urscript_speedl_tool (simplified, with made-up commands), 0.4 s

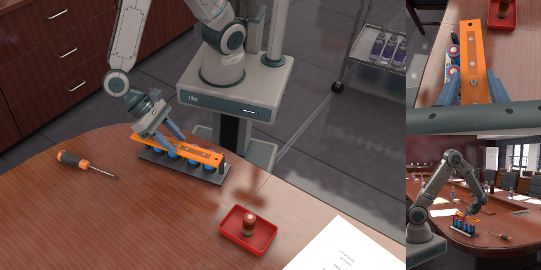R -71 798 764, 65 70 -29, -41 1 -91, 41. Camera 1682, 0 71 71, 100 0 0

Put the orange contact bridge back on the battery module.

speedl(in_tool([-0.002, -0.084, 0.005, 0.00, -0.03, 0.01]), a=5)
rq_move(182)
